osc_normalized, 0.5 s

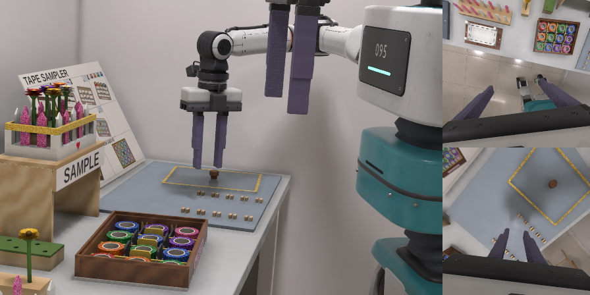R 363 -413 96, 0 1 -100, -95 -30 0, 39. L 345 187 336, 0 0 -100, 0 -100 0, 128. Camera 557 1064 458, -15 -97 -21, -99 14 6

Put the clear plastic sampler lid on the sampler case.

[-0.172, -0.692, -0.092, -0.008, -0.015, -0.569, 0.39, 0.000, 0.000, 0.000, 0.000, 0.000, 0.000, -1.00]
